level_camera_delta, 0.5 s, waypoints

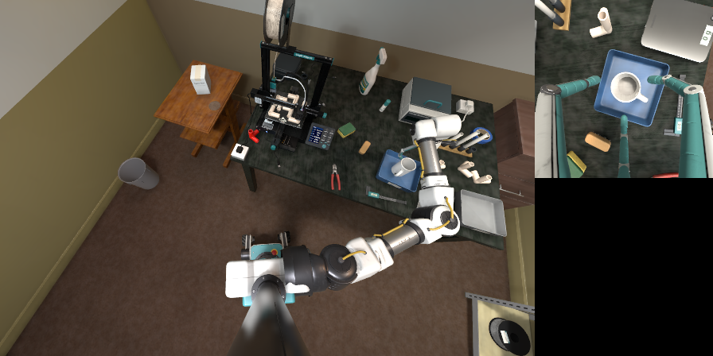R 757 875 443, 31 95 1, -65 22 -73, 101, tips 0 -57 200, 49 29 199, -49 29 199. Base. Camera 1786, -1 93 36, 100 1 0

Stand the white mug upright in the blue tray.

done
